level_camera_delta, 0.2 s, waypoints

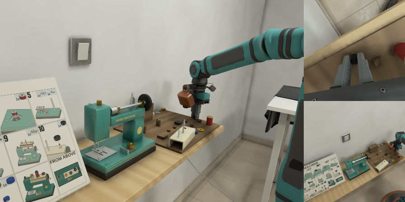R 237 378 1161, 0 100 0, 63 -1 -77, 14. Base. Camera 405, 2 27 96, 100 -7 0

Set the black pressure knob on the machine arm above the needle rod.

R500465500500500500486 B500500500
